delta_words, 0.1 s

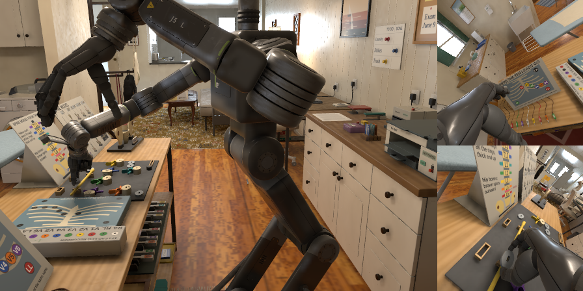R -540 475 1257, -14 99 -3, -18 0 98, 23, tips 15 19 125, 15 72 125, 6 43 65, -10 41 57, -21 40 53. L -245 121 642, 2 100 -2, 95 -1 30, 96, tips 15 12 123, 21 -106 124, 4 -106 125, -13 -107 122, -28 -104 102. Base. Camera 1297, 0 27 96, 100 2 0

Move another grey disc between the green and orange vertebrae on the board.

R right 54 away 19 cw 2 close 15t500509499i501492499m500500499r500500500l500501500 L right 0 tipaway 0
